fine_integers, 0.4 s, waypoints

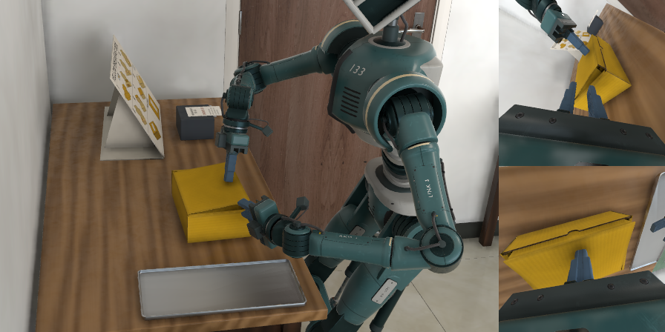R 413 -3 110, 14 27 -95, -15 96 25, 0. L 394 166 114, 40 -90 -13, -31 0 -95, 22. Base. Camera 639 1604 976, -15 -88 -46, -99 15 4
41325,-323,11047,-1990,29515,3921,0,39392,16637,11409,-8016,21600,-20093,2179,0,0,0

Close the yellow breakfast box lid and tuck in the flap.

41188,-351,9074,-1975,29502,3927,0,39429,16622,11383,-8065,21591,-20079,2179,-17,-13,-2
